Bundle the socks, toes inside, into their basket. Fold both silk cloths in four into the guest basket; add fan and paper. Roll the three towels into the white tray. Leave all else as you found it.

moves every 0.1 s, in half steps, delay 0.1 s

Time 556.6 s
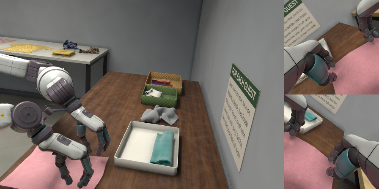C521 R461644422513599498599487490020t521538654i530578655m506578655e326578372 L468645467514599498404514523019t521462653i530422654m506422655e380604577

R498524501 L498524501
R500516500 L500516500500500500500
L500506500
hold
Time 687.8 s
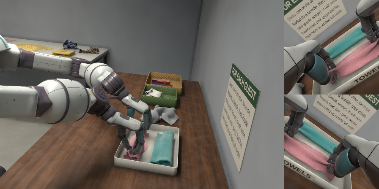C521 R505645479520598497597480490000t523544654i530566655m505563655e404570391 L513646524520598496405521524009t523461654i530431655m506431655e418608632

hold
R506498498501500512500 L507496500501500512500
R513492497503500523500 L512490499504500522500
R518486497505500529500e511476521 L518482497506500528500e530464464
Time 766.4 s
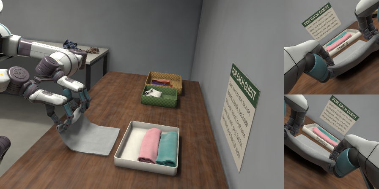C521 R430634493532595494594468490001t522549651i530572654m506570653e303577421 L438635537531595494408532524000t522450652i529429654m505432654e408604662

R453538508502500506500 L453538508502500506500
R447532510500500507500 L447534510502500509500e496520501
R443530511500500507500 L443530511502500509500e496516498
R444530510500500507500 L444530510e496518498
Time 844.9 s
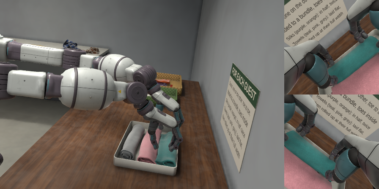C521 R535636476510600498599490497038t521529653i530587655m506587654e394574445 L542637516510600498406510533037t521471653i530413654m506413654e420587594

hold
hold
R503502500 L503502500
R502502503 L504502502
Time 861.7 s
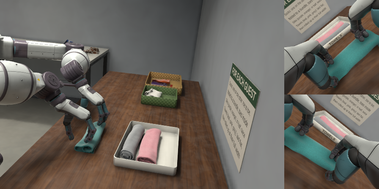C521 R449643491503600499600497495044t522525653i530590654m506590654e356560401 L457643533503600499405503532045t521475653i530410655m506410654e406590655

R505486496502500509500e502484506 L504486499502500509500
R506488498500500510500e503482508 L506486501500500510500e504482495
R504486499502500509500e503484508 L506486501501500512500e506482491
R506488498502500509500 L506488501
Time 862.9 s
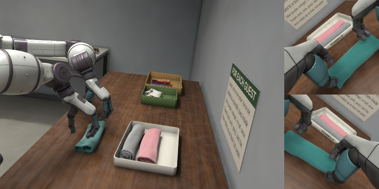C521 R451636490490599502599510496045t522525653i530590654m506590654e357555403 L460636533490599502406490532045t521475653i530410655m506410654e407585652

hold
R510504497500498503500t500502500i500499500m500499500 L507504500501496502500t500498500i500503500m500501500
R522506496500496503500i500499500m500500501 L513506497501492504500i500502500m499500500
R529510495500494503500t500506500i500497500m500499500 L518510497501490504500t500494499i500504499m500501500
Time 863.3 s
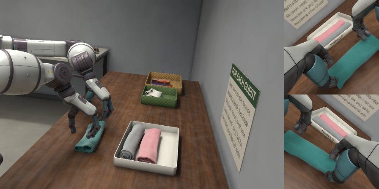C521 R453636489489599502599511497043t522526653i530589654m506590654e358555404 L460637533489599502405489529042t521473653i530412655m506410654e408585651

R529510495500494503500t500502500i500498500m500497500 L516510498500490503500t500498500i500501500m500502500
R528508497501494504500t500503500m500498499e514500512 L513508497501490502500t500497500i500503500m500501500
R526508498502494503500t500507499i500495499m500496499 L513508497501490502500t500494499i500505499m500502499
R520512497501494502500t499500500i501500500m500499500 L513512497t500501500i500500499m500499500
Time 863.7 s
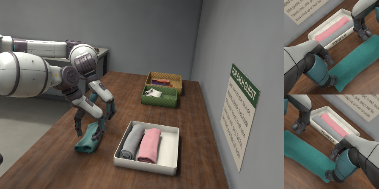C521 R458638489486599502599514501038t522530653i530587654m506588654e361556405 L463638533487599502404487523037t522470653i530414655m506411654e409586649

R515520496500496500500t500498500i500500501 L509520498500496500500i500498500m500501500
R512522499i500502501 L507522500m500501501
R509522498499498498500 L506522498500498500500
R504522499 L504522499e502504496
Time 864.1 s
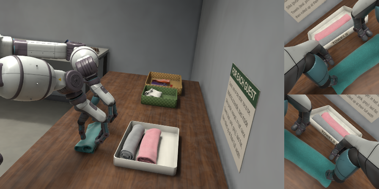C521 R461642488486599501599514504037t522529653i530587655m506587654e363558406 L465642532486599501403486521038t521471653i530413654m506412654e410588647

R502522499 L502522499
R500524500 L500522500
R500520500e504506502 L500520500
R500514500e501498502 L500514500
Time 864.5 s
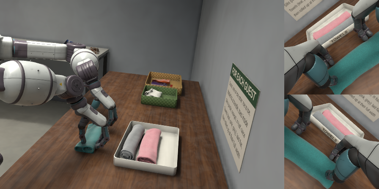C521 R462647488486599501599514504038t522529653i530587655m506587654e364561407 L465647532486599501403486520038t521471653i530413655m506413655e410590647

hold
hold
L500498500
hold
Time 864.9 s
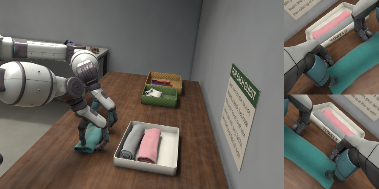C521 R462647488486599501599514504038t522529653i530587655m506587654e364560407 L466648532486599501403486520038t521471653i530413655m506413655e410590647

hold
Rt499500501
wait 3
L500502500
hold
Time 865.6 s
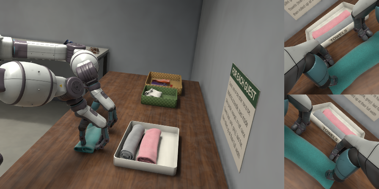C521 R462647488486599501599514504038t521529654i530587655m506587654e364560407 L465648532486599501403486520038t521471653i530413655m506413655e410590647

Rt500506499i500496500m500497500 Lt500497500i500503500m500504500
R498500501t500507499i500494500m500495500 L497500500t500495500i500505500m500505500
R497500500 Lm500505500
R497500500t500504500i500494500m500495500 Lt500496500i500505500m500505500
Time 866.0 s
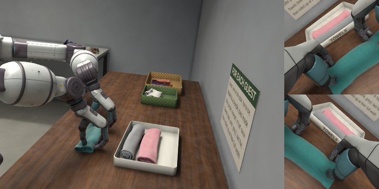C521 R462647488486599501599514504028t521535653i530582655m506583654e364560407 L465648532486599501403486520030t521468653i530417655m506417655e410590647

R497500500t500503500i500494500m500495500 L498500501t500497500i500505500m500505500
Rt500503500i500494499m500495500 Lt500497500i500505500m500505500
R498500501t500504500i500493499m500495500 L496500501t500497500i500505500m500505500
R498502501t500504500i500494500m500495500 Lt500496500i500505500m500505500
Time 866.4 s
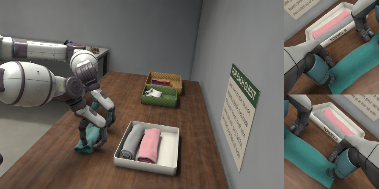C521 R461647488486599501599514504019t521537653i530576654m506577654e364560407 L465648532486599501403486520022t522465653i530422655m506423655e409590647

R497502500t500505500m500495500 Lt500496500i500506500m500505500
R497502500t500505500i500495500m500495500 L498500501t500496500i500506500m500505500
R497500500t500506500i500494500m500495500 Lt500495500i500506500m500506500
Rt500506500i500494500m500495500 L498502501t500495500i500506500m500506500
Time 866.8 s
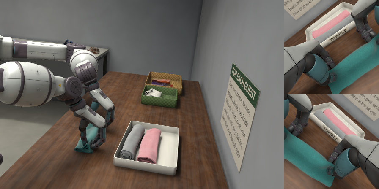C521 R461647488486599501599514504011t522540654i530571655m506572655e364560407 L464648532486599501403486520012t522461653i530428655m506429655e409590647

R498502501t500505499i500493499m500494499 L498502501t500495500i500507500m500506500
Rt500503499i500491499m500494500 Lt499494499i500507499m500506499
Ri500497499m500493499 Lt499497499i500508499m500507499
Rm500493499 Lt500495499i500505499m500502499
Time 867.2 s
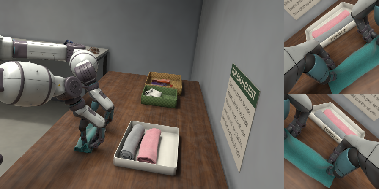C521 R460647489486599501599514504009t522538655i530566656m506568656e364560407 L464648532486599501403486520008t522461654i530433656m506434655e409590647

Rt500507499i500498499m500495499 Lt500489497i499507497m500503498
Rt500511497i499492498m501497498 Lt501483496i499510496m501505497
Rt501516496i499489497m501496497 Lt501480495i499510496m501506497
Rt501520494i499486495m501494496
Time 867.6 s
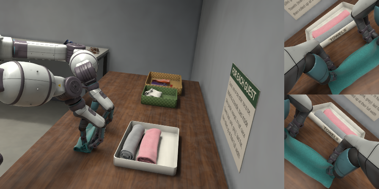C521 R460647489486599501599514504007t522539654i530566656m506566655e364560407 L464648532486599501403486520005t522462654i530437655m506435655e409590647

Rm500494497 Lt501480495m500505498
Lm500506498
Ri499488496
Lt501479494i500510496
hold
R497494500500500497500 L498494501500500497500
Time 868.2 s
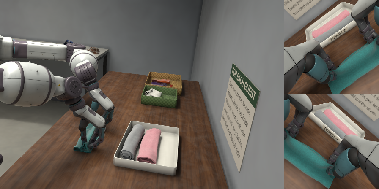C521 R460647489486599501599514504006t522539654i530565656m505566655e364560407 L464648532486599501403486520004t522461655i530437655m506436655e409590647

R492482499500500490500 L491482502500500490500
R487470500499500486500 L487470503498500484500
R484466502499500483500 L484466502498500481500e492484519
R481466505499500483500 L481466505499500483500
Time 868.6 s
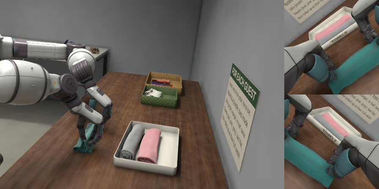C521 R459642489495600501600505504006t522539654i530565656m505566655e360559403 L462643533495600500402496520004t522461655i531438655m506436655e408589650

R474470505499500483500 L474470505499500483500
R468472504498500484500 L469472506499500483500
R466472506498500484500e473494481 L466472506499500483500
R463476508498500484500e473494481 L462474506499500486500
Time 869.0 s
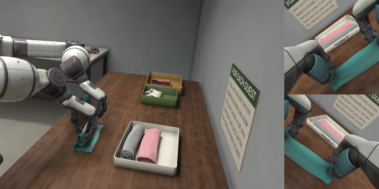C521 R453636490507600500600493504006t522540654i530565656m505566655e354558399 L457637534508600499402508520004t522461654i531438655m506436655e406587654

R460484508498500484500e473498481 L460484508499502486500
R458492507499500486500m501494497 L460492508499502486500e491498517
R459494506499500486500 L460496508499502486500e491496514
R462496506499502488500 L464496505500502487500
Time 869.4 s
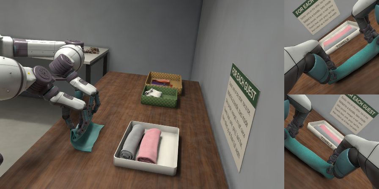C521 R446633491519598499598481504005t522540654i530566656m506566655e348559395 L449634535519598498404519520003t521461654i531438655m506436655e404586658

R465508504498502491500 L466510506501500492500
R472512506500500493500 L474512505500500493500
R474516505498500494500 L474516505499500496500
R474516505498500494500 L475514507501502494500
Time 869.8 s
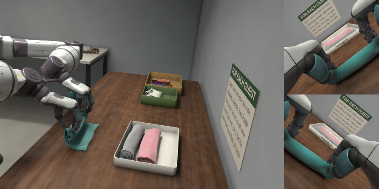C521 R440635492524597498597476503005t522540654i530566656m506566655e347561394 L444636536524597498405524521003t521460654i531438655m506436655e404588659

R472514503500502493500 L474512505501502494500
R472516503 L474516505501502494500
R475518504500500497500 L475520504e497508502
R478522504 L478524504500500497500e497508502
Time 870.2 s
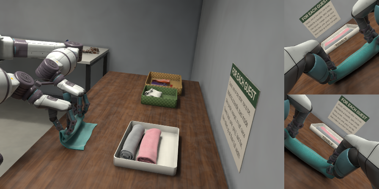C521 R434638493528596498596472503005t522540654i530566656m506566655e345566392 L438639537528596497406527522003t521460654i531438655m506436655e402591660

R478524504 L478522504
R478524504499500498500 L478524504
R478522504 L476524505
R481518505 L482518503499500498500
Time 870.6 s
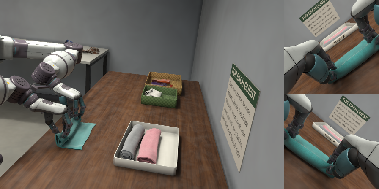C521 R430643494529596497596471503005t522540654i530566656m506566655e345569391 L434644538528596497407528522003t521460654i531438655m506436655e402594661

L491510502
R497502500 L498502501
Re499494498
hold
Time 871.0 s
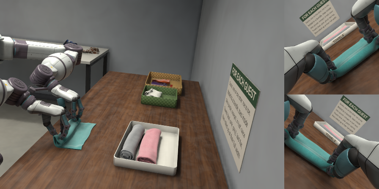C521 R428644494529596497596471503005t522540654i530566656m506566655e345569391 L433645538529596497407529521003t521460654i531438655m506436655e401595661

hold
hold
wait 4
R496502501502500509500t501516496i500490496m500496498 L496500501502500509500t501482495i499507497m500504497
R493502500502500519500t500508498i500501499m500504499 L494502502502500519500t501491497i499496500m500496498
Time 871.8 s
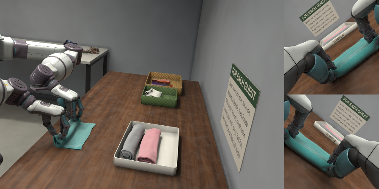C521 R428645495527596498596473503005t522540654i530566656m506566655e345569391 L432645538527596497406527521003t521460654i531438655m506436655e402595661

R491502502501500522500t500498499i500506498m500512499 L491502502501500522500t500501499i499485500m500487500e501482502
R491502502502500519500t499494499i499514499m500513499 L492502503503500520500t500505499i499483501m501487499
R491502502501500517500t499492499i499514498m500512499e505478506 L492500503503500518500t500507499i500482499m500485500
R491500502501500517500t500493500i500513499m500506500 L491502502502500519500i500487498m500492500
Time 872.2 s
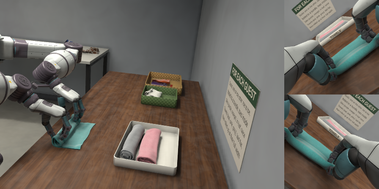C521 R426645495513599499599487503023t521536653i530579655m506580654e346565392 L430646539513599499403513522022t521464653i529421656m506422654e402592661

R491500502501500517500t500498500i500504500m500502500 L490500503501500517500t500502500i500496499m500497500
R490500503503500518500i500499500 L490500503501500517500i500501499
R490500503503500518500 L488500501502500516500i500503500
R488500501501500517500t500501500i500498500 L488498501502500516500t500499500i500502500
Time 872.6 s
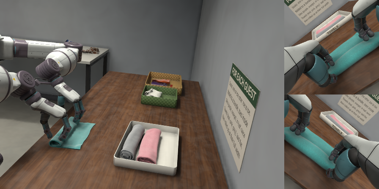C521 R423645496501600500600499503028t521534653i530582654m506582654e346562393 L427646539501600500402501522028t521466653i530418654m506419654e402591661

R487498503501500514500 L487498503501500514500
R485498504501500512500 L485498504500500513500
R482498503500500510500e502486506 L482500503501500512500
R482498503500500510500 L482498503502500509500e500490500
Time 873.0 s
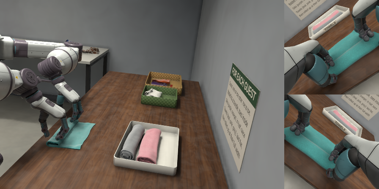C521 R420645496493600501600507503027t521535653i530581654m506582654e347561394 L424646540493600500403493522027t521465653i530419654m506419654e402591662

R482500503502500509500 L482498503502500509500
R482498503500500507500 L482496503
R480502503 L480502503500500507500
R482498503501500504500 L484500502
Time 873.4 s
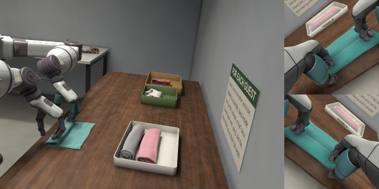C521 R415645497488599501599512503027t521535653i530581654m506582654e347559394 L420645541488599501403488522026t521465653i530419654m506419654e402590662

L490500503
L496500501
R500500500
hold
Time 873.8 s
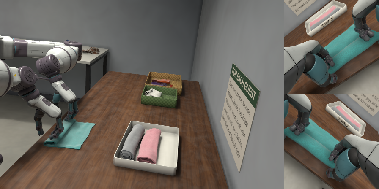C521 R414645497486599502599514503027t521535653i530581654m506582654e346559394 L418645541487599501403487522026t521465653i530419654m506419654e401590662

hold
R500488500499502498500t500497500i500503500m500502500 L500486500500498500500t500502500i500498500m500498500
R500474500499506498500t500494500i500506500m500506500 L498474501502496499500t500506500i500494500m500494500
R499466498499506498500t500491500i500509500m500509500 L498466501500494497500t500509500i500491500m500491500
R502470499499506498500t500489500i500511500m500511500 L501470502500494497500t500511500i500489500m500489500
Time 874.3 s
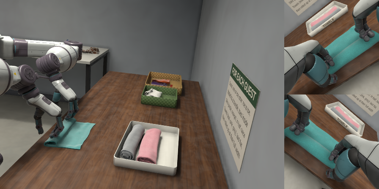C521 R414642497487599501599513501031t521532653i530584654m506584654e346558394 L419643541487599501403487520030t521467653i530417654m506417654e402589662

R515478496499504496500t500489500i500511500m500511500 L516478498500496497500t500512500i500489500m500489500e505482496
R528486494499502496500t500491500i500508500 L529486495500498497500i500492500m500492500
R537490492499500496500e505496504 L538490494499500496500m500495500
R540490492499500496500m500502500e508492507 L538490494499500496500
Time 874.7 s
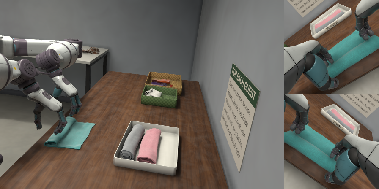C521 R418637496490599501599510498058t521519653i530597654m506597654e346556394 L422638541489599501402489517058t521481653i530403654m506403654e403585661

R538490494499500496500e506492505 L538490494501500494500
R537492492499500496500e506498505 L536494495501500494500
R540498492501500494500e507504502 L541496494
R543506490501500494500e509504506 L542504493499500496500
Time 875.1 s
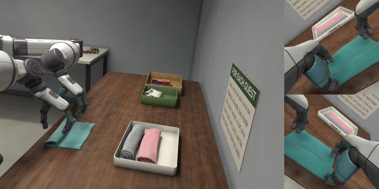C521 R426635495492600501600508498061t521517653i530598654m506598654e348555396 L430636539493600501402493517060t521482653i530402654m506402654e404584659

R543510490499500496500 L544510492498500494500
R543510490499500496500 L541514494
R542508493499500496500 L544508494499500496500
R540510492499500496500 L539508495499500496500
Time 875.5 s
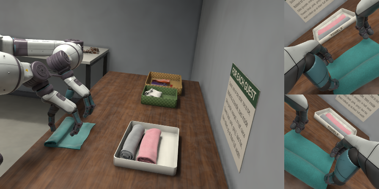C521 R435637493495600501600505498061t521517653i530598654m506598654e350557397 L439638538495600501402495518060t521482653i530402654m506402654e404586657

R525508496 L525506496
hold
R500498500
R499498498
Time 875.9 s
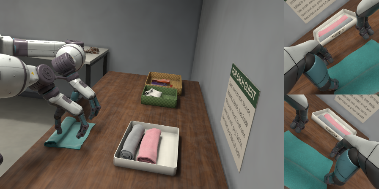C521 R439638492496600500600504498061t521517653i530598654m506598654e352558398 L444639537497600500402497518060t521482653i530402654m506402654e405587657

hold
hold
R506510505t500498500i500502500m500502500 L506510505t500502500i500498500m500498500
R513518510 L513518510
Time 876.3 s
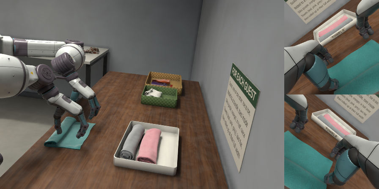C521 R439638492497600500600503498061t521517653i530598654m506598654e352558398 L443639537497600500402497518060t521482653i530402654m506402654e405587657

R517522515500502500500e522504516 L518524514500498500500e494504509
R515522513e521504514 L517524512
R509522508e516506511 L510522510
R504524502e509508506 L502522503
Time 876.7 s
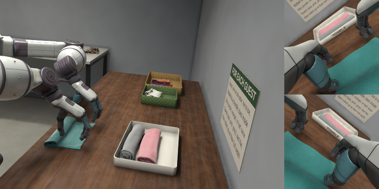C521 R442643494497600500600503497064t521516653i530600654m506600654e356559401 L447643540497600500401497517063t521484653i530400654m506400654e404588659

R500526500 L500524500
R500526500 L500526500
R500526500 L500526500
R500526500 L500528500
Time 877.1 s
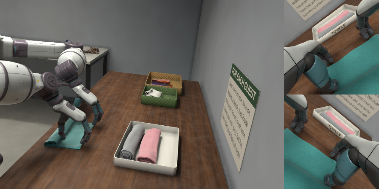C521 R442648494497600500600503497064t521516653i530600654m506600654e357562401 L447648540497600500401497517063t521484653i530400654m506400654e403591659

R500518500 L500518500
hold
hold
L500502500t501501500i500499500
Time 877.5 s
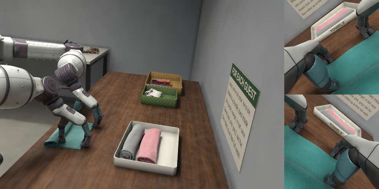C521 R442651494497600500600503497064t521516653i530600654m506600654e357563401 L447651540497600500401497517064t522484653i530400654m506400654e403593659

Rt501500500
Ri500501500
Rt500504500i500497500m500497500 Lt500496500i500503500m500503500
Rt500505500i500495500m500495500 Lt500495500i500505500m500505500
Rt500505500 Lt500495500
Rt500505500i500495500m500495500 Lt500495500i500505500m500505500
Rt500504500i500496500m500495500 Li500505500m500505500
